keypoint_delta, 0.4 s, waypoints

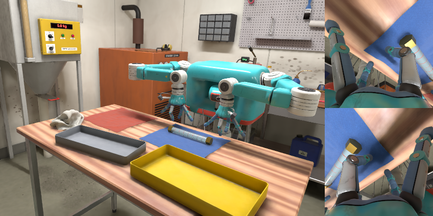R 88 394 1176, 0 100 -1, 61 1 79, 42, tips 0 -28 123, 95 0 110, 0 28 123, -94 0 110. L 298 398 1014, 1 100 0, -62 1 -78, 42, tips 0 28 123, 93 0 111, 0 -28 123, -93 0 111. Base. Camera 450, 1 28 96, 100 -4 0

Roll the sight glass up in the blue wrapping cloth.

R501539501t500500500i502500499m500500501r498500498 L501539499495500497501500505t500500500i503500497m500500499r497500497 B500500500
